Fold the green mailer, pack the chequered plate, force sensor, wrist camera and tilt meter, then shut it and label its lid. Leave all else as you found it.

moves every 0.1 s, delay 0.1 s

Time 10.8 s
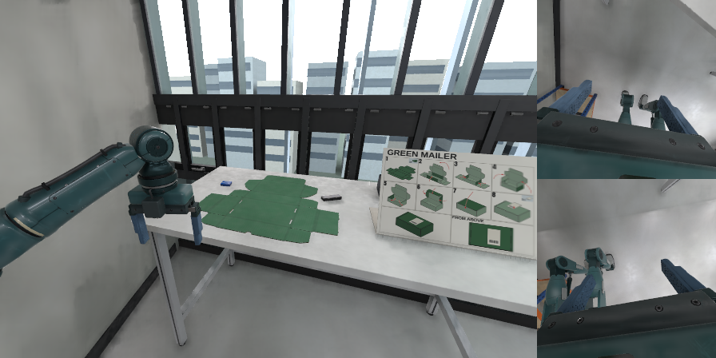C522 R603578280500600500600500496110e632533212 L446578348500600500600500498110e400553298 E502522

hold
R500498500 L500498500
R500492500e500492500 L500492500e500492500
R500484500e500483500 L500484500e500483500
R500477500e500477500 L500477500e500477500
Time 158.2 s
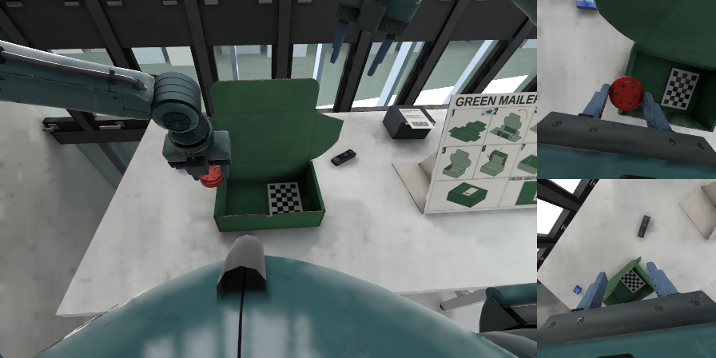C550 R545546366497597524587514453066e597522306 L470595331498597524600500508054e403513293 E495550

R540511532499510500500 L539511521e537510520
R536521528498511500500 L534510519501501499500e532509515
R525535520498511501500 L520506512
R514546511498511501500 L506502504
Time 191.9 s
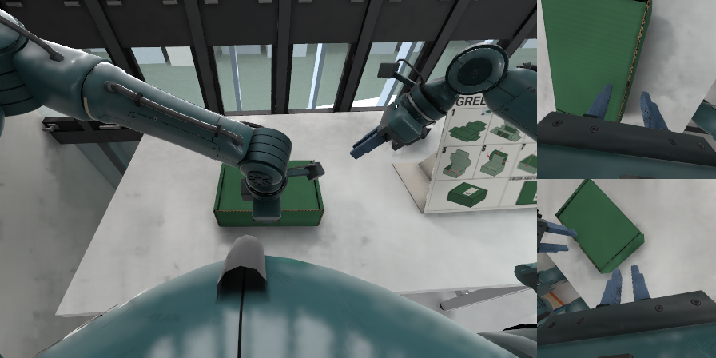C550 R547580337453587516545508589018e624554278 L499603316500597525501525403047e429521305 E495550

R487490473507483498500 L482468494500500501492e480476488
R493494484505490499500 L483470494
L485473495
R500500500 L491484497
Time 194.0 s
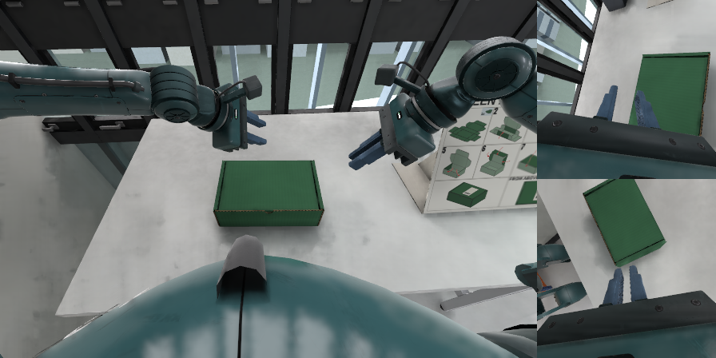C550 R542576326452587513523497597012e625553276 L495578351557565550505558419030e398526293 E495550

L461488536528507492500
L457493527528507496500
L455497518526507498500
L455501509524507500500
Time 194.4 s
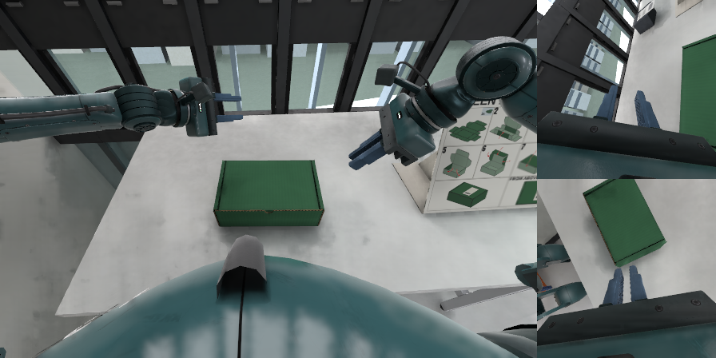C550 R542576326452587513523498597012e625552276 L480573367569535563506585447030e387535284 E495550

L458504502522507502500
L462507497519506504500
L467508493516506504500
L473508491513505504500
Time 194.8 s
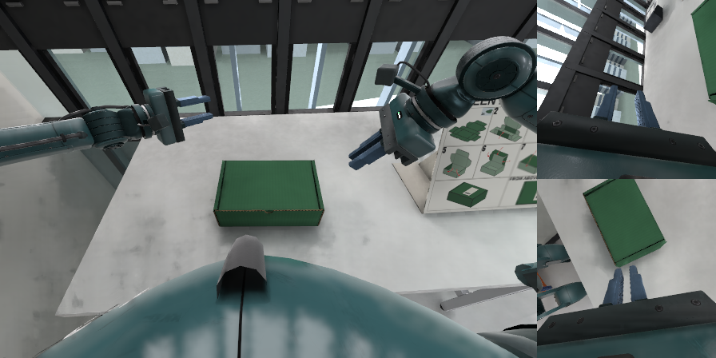C550 R542576326452587513523498597012e625552276 L460575367576515563497598480030e378542273 E495550

L478508492510504503500
L485505494507503502500
L491503496504502502500
hold
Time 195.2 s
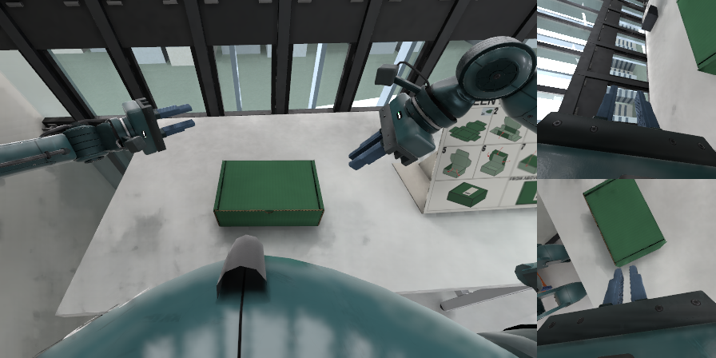C550 R542576326452587513523498597012e625552276 L452578364579510561493599493030e376543270 E495550

hold
hold
hold
L500500500 B500498500
B500495500
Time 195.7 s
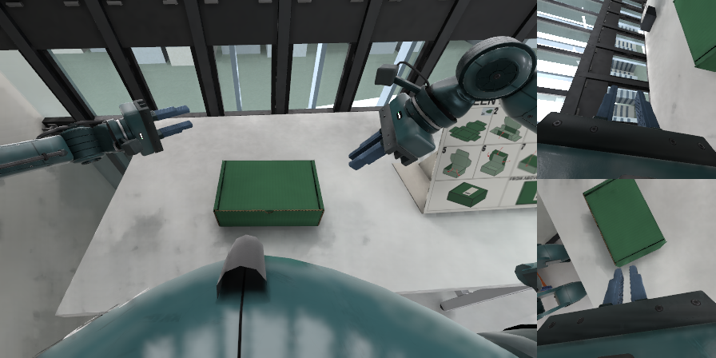C550 R542576326452587513523498597012e625552276 L451578364579510560492599494030e376543269 E495550

B500492499
B500489499
B500487499
B500484499
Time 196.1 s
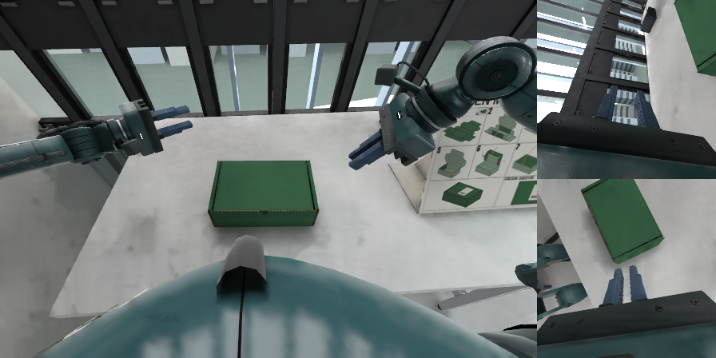C550 R542576326452587513523498597012e624553276 L451578364579510560492599494030e375543269 E495550

B500482499
B500480498
B500477498
B501475498
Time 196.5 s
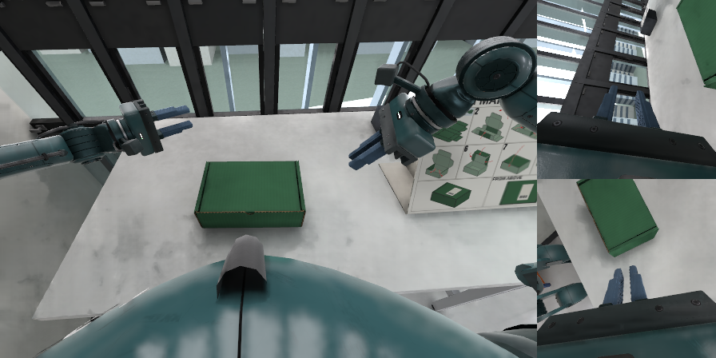C550 R542576326452587513523498597012e624552276 L451578364579510560492599494030e375543269 E495550

B501473498
B500471498
B500469498
B500467498
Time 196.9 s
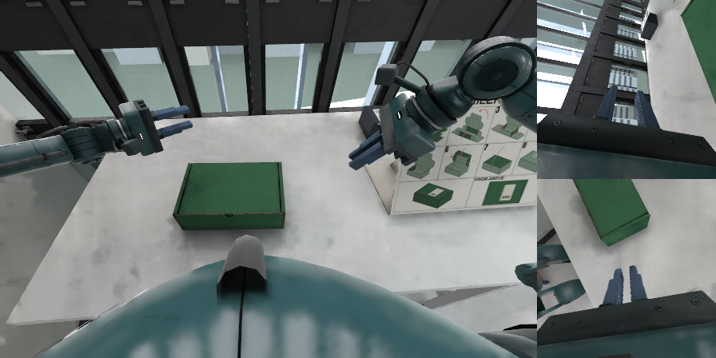C550 R542576326452587513523498597012e623552276 L451578364579510560492599494030e374543269 E495550

B500466497
B500465497
B500464497
B500462497
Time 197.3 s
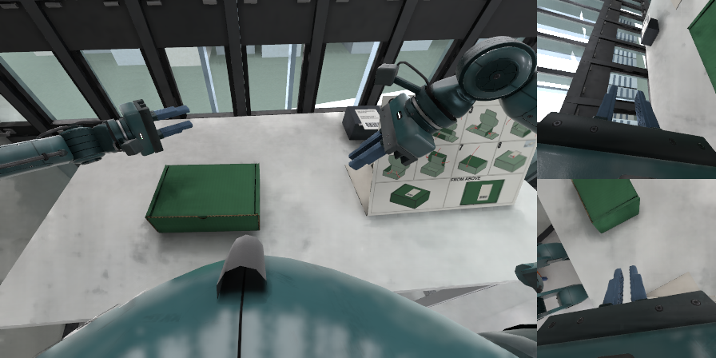C550 R542576326452587513523498597012e623553276 L451578364579510560492599494030e374543269 E495550

B501461497
B501461497
B500460497
B500459497
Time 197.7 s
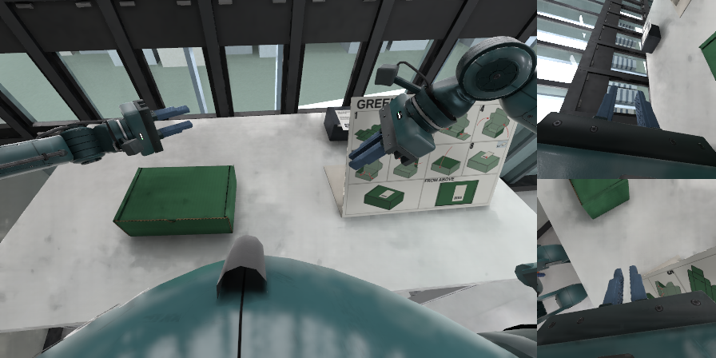C550 R542576326452587513523498597012e623552276 L451578364579510560492599494030e374543269 E495550

B500459497
B500459497
B500460497
B500460497
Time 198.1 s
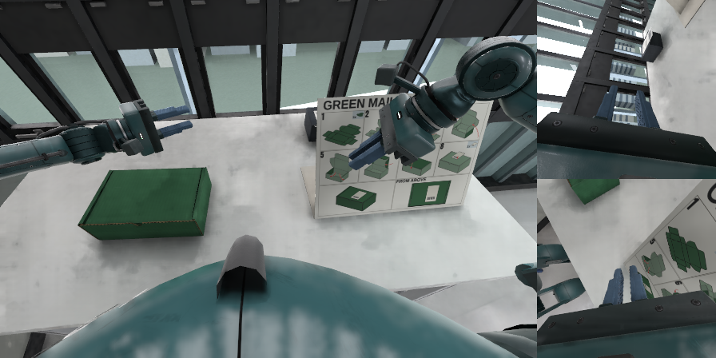C550 R542576326452587513523498597012e623552276 L451578364579510560492599494030e374543269 E495550

B501460497
B501461497
B500462497
B500463497
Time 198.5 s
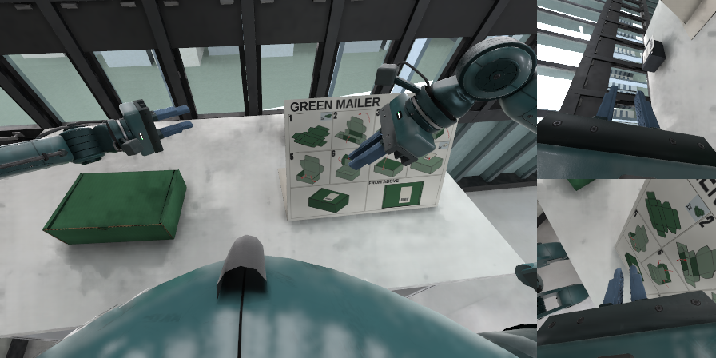C550 R542576326452587513523498597012e625552276 L451578364579510560492599494030e376543269 E495550

B500464497
B500465497
B500467498
B500468498
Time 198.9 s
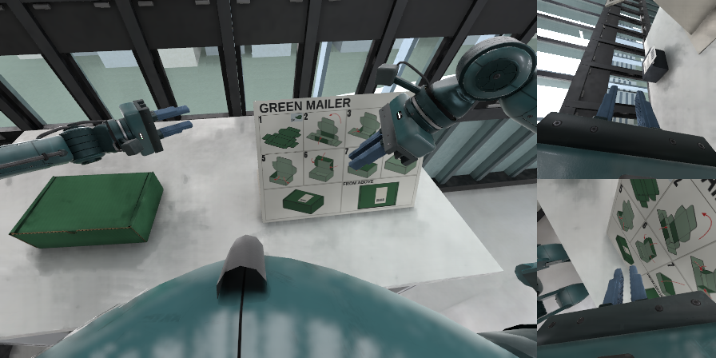C550 R542576326452587513523498597012e623552276 L451578364579510560492599494030e374543269 E495550

B500470498
B501472497
B501474498
B500476498
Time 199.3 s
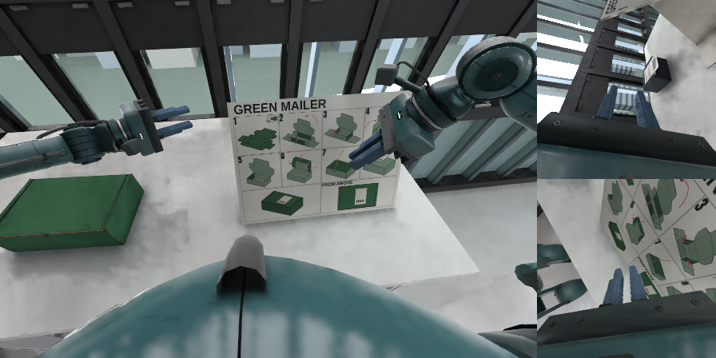C550 R542576326452587513523498597012e624553276 L451578364579510560492599494030e374543269 E495550

B500478499
B500481498
B500483499
B500486499
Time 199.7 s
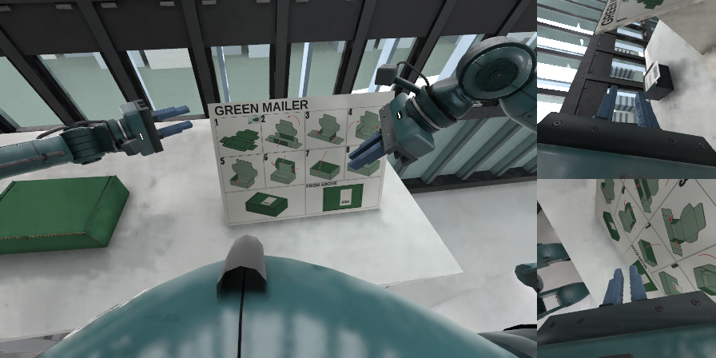C550 R542576326452587513523498597012e624552276 L451578364579510560492599494030e375543269 E495550

B500488499
B500491499
B500493500
hold
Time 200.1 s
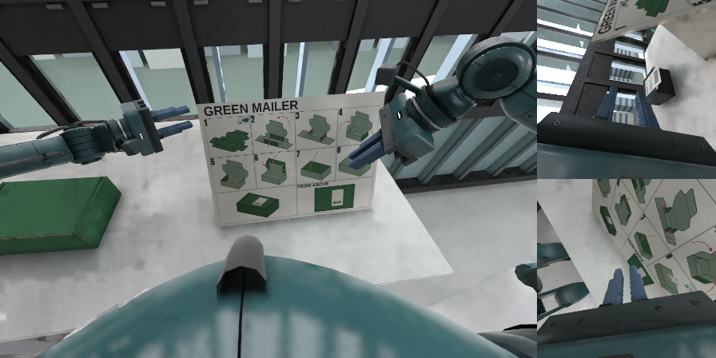C550 R542576326452587513523498597012e625552276 L451578364579510560492599494030e375543269 E495550

hold
hold
E504498
E524492
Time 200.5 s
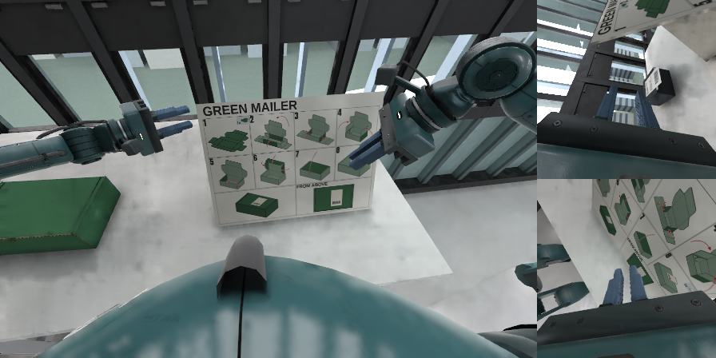C550 R542576326452587513523498597012e625553276 L451578364579510560492599494030e376543269 E495550

E554482
E582472
E595468
E585471
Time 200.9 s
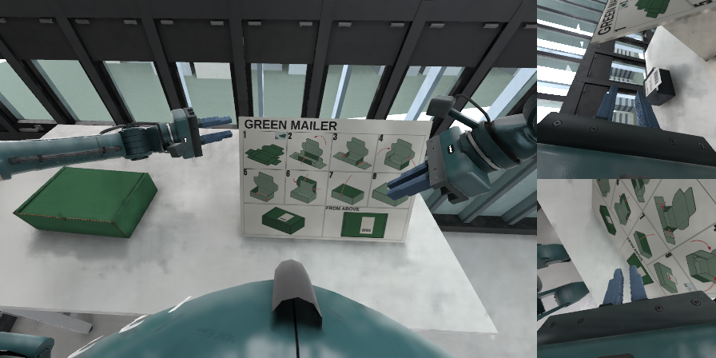C546 R563578313457587524545498589012e632554245 L483580371591510541491599496030e388545296 E508546

E556481
hold
hold
hold
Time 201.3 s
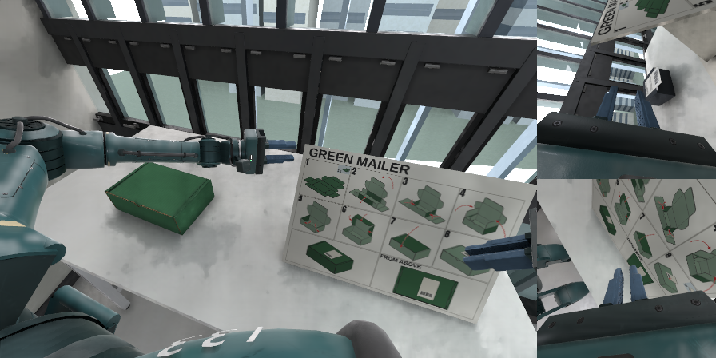C541 R581579295464587534565498576012e632556212 L517581370598510517490599498030e407546320 E522541

hold
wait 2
L510513502
L521526505
L527534506
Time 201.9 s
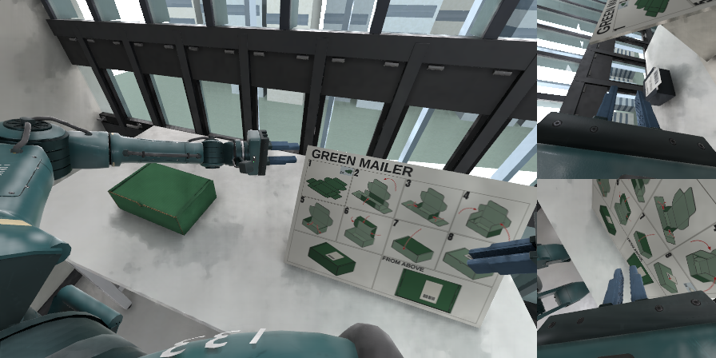C541 R582579294464587534565497576012e632556212 L520583370598510517490599499030e409548322 E523541

L527533506500499500500
L527533505
L528532505
L530527506
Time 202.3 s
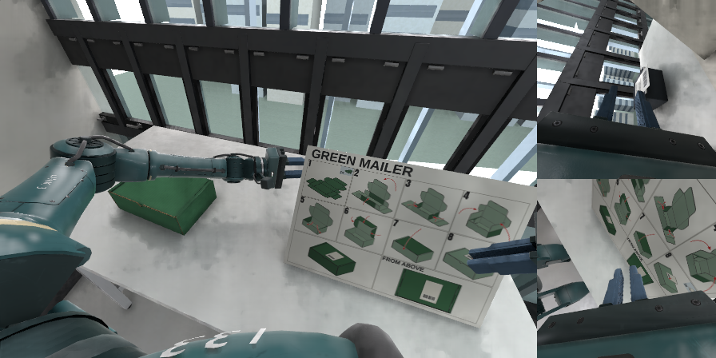C541 R582579294464587534565497576012e632556211 L531597373598510517490599498030e422559326 E523541

L529521506
L518511503500499500500
hold
hold
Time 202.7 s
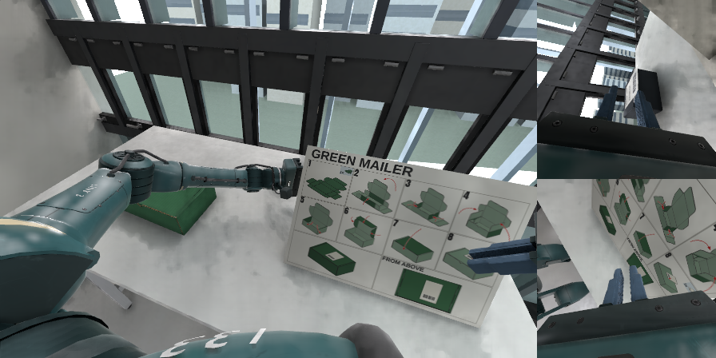C541 R581579294464587534565498576012e632556211 L542607374598510517490599498030e434566327 E523541

L499500500
L501502501
L507509503
L514515504e522506502
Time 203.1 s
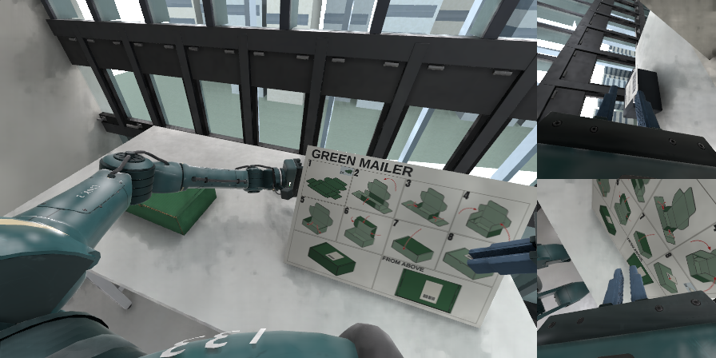C541 R581579294464587534565498576012e632556211 L542607375598510518490599498030e434566327 E523541

L518516504
L518511505
L516507504
L515504503
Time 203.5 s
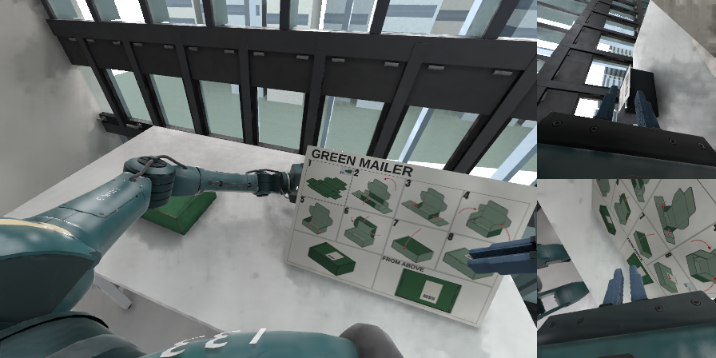C541 R581579294464587534565498576012e632556211 L549612377598510518490599499030e444569328 E523541

L516502502
L515501502
L509500502
L503500501
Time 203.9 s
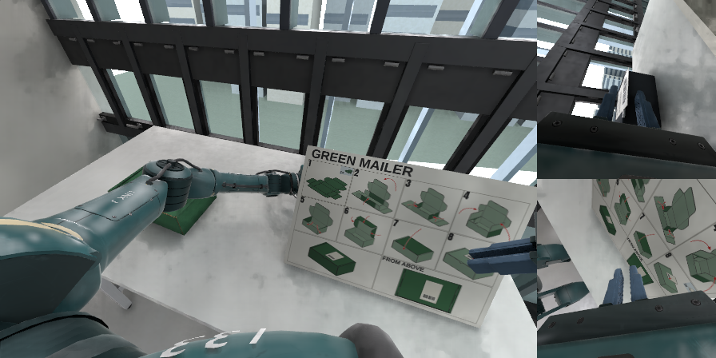C541 R581579294464587534565498576012e632556211 L556614378598510518490599499030e451570327 E523541

hold
L500500500499500500485
hold
L500500500500500500500
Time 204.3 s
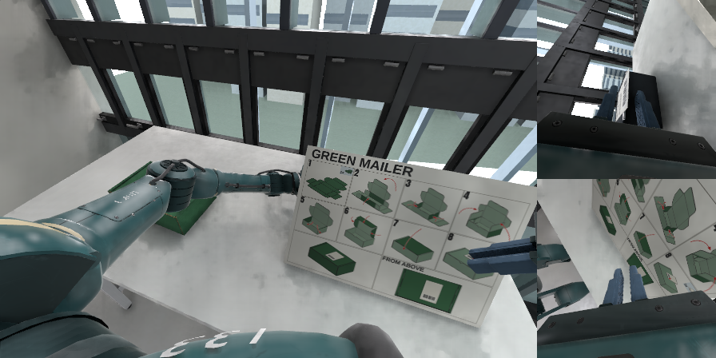C541 R581579294464587534565498576012e632556211 L556614378598510518490599498029e452570327 E523541

hold
hold
L500500500500500500485
hold
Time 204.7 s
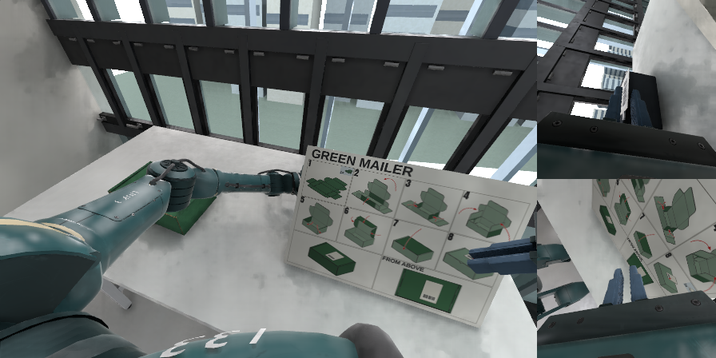C541 R581579294464587534565498576012e632556211 L556614378598510518490599498015e452570327 E523541

hold
hold
hold
hold
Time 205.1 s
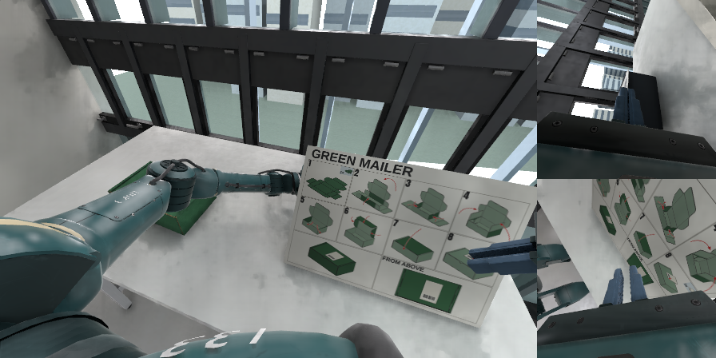C541 R581579294464587534565498576012e632556211 L556613378598510518490600498000e452571327 E523541

hold
hold
L499490497
L497478494
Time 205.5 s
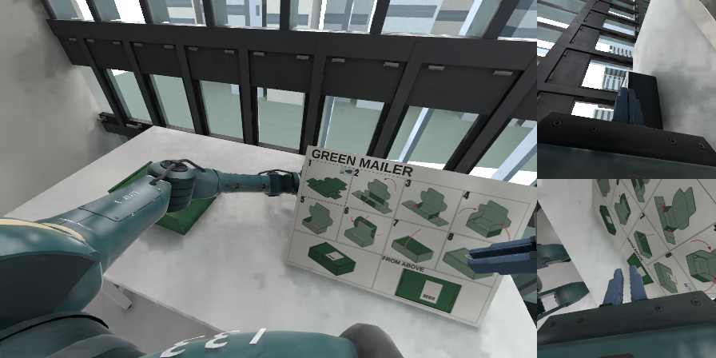C541 R581579294464587534565498576012e632556211 L556613378598510518490599498000e452571327 E523541

L496468492
L497463496
L499464497
L500466498
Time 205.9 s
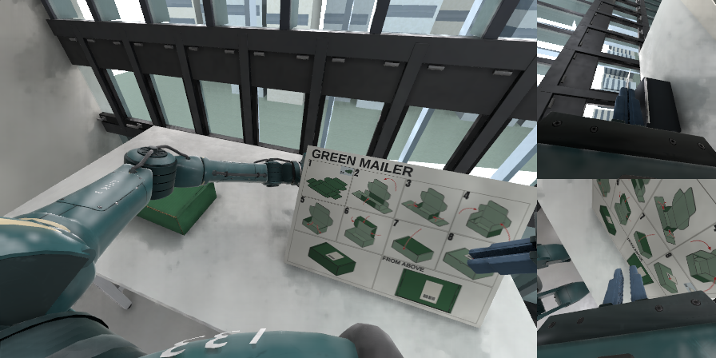C541 R581579294464587534565498576012e632556211 L555600376598510518490599498000e444564329 E523541

L500479498
L500493499
L500500500
hold
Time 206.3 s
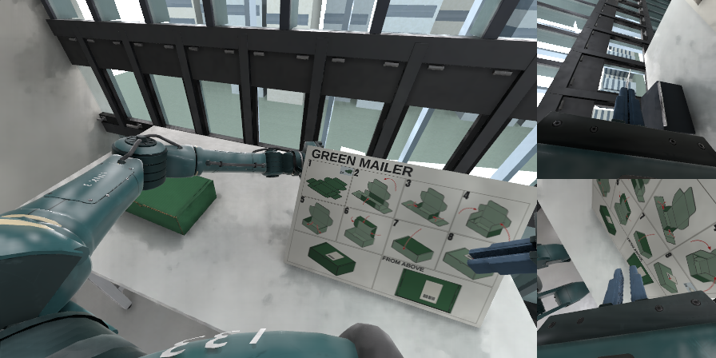C541 R581579294464587534565498576012e632556211 L555593375598510518490599498000e441559330 E523541

L497499501
L485495506
L471489511e480481501
L463484509498502501500e475474501
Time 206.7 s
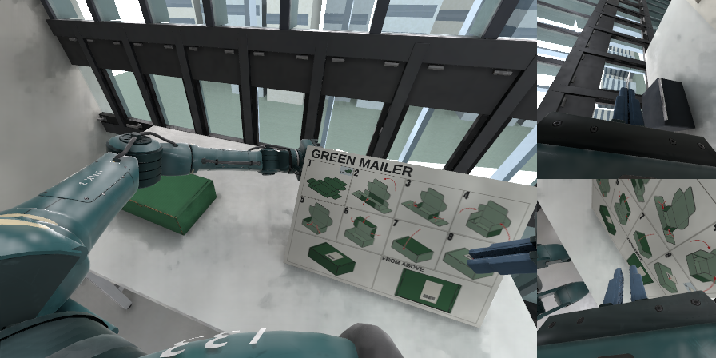C541 R581579294464587534565498576012e632556211 L551591377598510518490599498000e439558330 E523541

L463482502495504502500e472471498
L467483490492505503500e472468496
L474485481490506504500
L485490485493505503500
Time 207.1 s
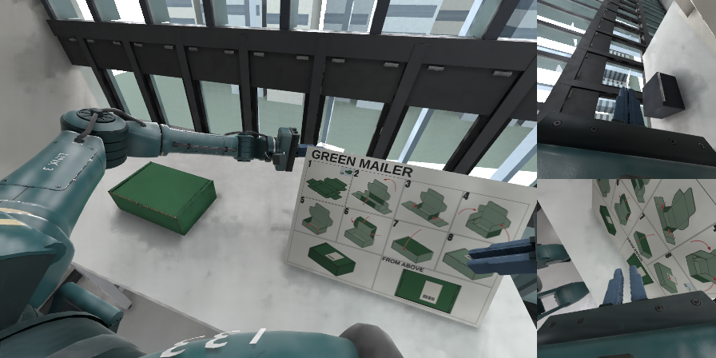C541 R581580294464587534565498576012e632556211 L536584375598515512487599490000e428547330 E523541

L495497494
hold
hold
hold
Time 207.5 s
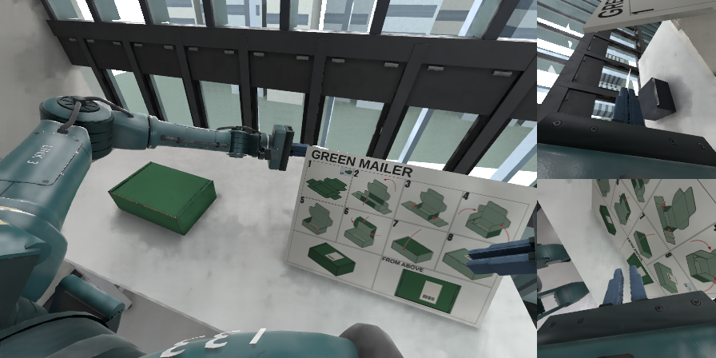C541 R581580294464587534565498576012e632556211 L533583373598517508484598486000e424541329 E523541

hold
L501500500
L502499500
hold
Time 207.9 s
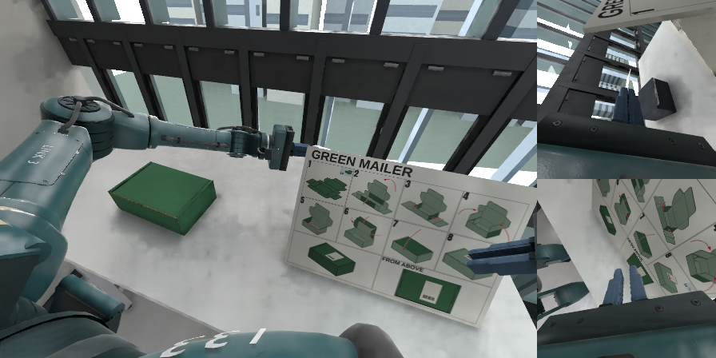C541 R582580294464587534565498576012e632556211 L534583373598517508484598486000e424541329 E523541

hold
hold
B500501501
B500504504
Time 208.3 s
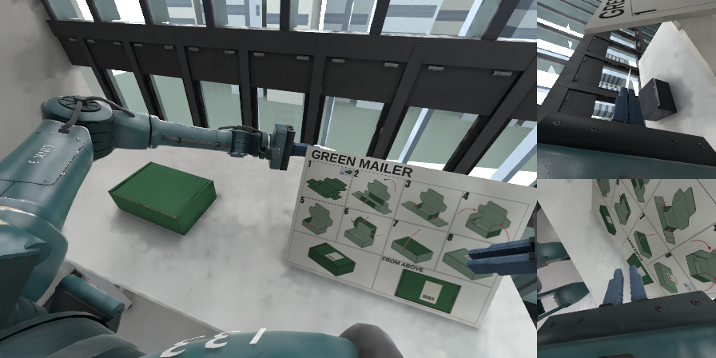C541 R581580294464587534565498576012e632556211 L534582373598517508484598486000e425541329 E523541

B500510508
B500516512
B501521516
B501525520
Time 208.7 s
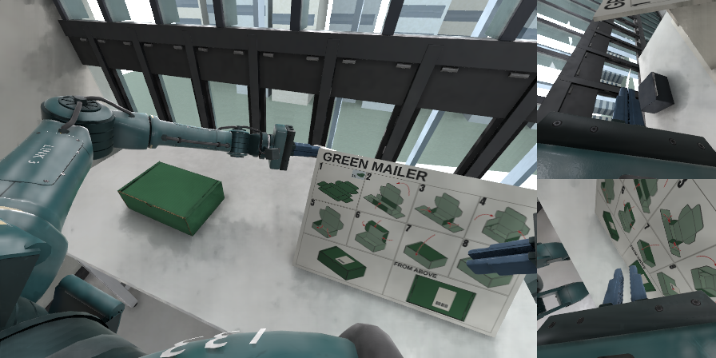C541 R581580294464587534565498576012e633556210 L534582373598517508484598486000e426541329 E523541

B501528523
L499500500 B500532525
B500535527
B500536529
